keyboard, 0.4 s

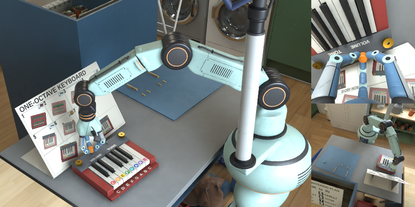R -236 1060 1170, 0 100 -1, -100 0 5, 15, tips 0 -16 145, 14 8 145, -13 7 145. Base. Camera 1140, 1 59 81, 100 -1 0

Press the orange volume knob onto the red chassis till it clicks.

> d1 f5 x15
